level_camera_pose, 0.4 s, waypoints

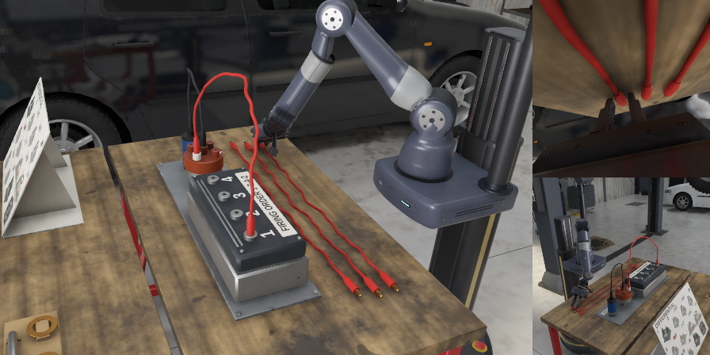R 7 761 1611, -28 71 65, -92 0 -40, 26. Base. Camera 779, 2 49 87, 100 -3 0
R502690653472571565408500460026 B500500500

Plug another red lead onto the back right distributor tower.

R502690653472571565408500460000
